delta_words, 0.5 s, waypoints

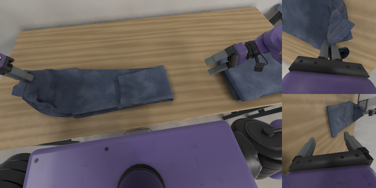R 313 425 324, -80 58 -12, -58 -81 -9, 94. L -481 418 260, 30 95 4, -94 30 -14, 12. Base. Head -9 66. Camera 1347, 0 91 41, 100 0 0

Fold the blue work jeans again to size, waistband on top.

R right 10 near 8 cw 1 L left 12 near 18 ccw 2 close 4 B500500472
